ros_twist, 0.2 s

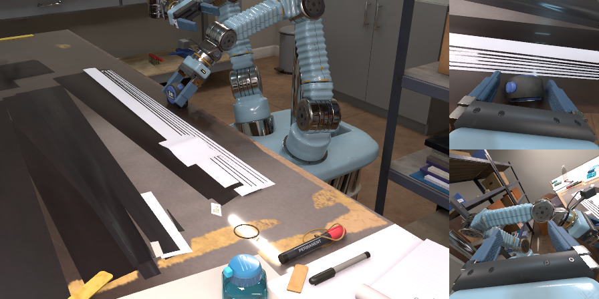R 320 -61 213, -25 97 -7, 92 22 -31, 94. L 504 58 30, 71 -8 -70, -12 -99 -1, 94. Camera 1118 1307 528, -48 -76 -44, -84 54 -2

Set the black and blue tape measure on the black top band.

right_twist: {linear: {x: 0.000, y: 0.000, z: 0.000}, angular: {x: 0.00, y: 0.00, z: 0.00}}
right_gripper: {position: 0.094}
left_twist: {linear: {x: 0.002, y: 0.002, z: -0.002}, angular: {x: 0.01, y: 0.01, z: 0.00}}
left_gripper: {position: 0.054}
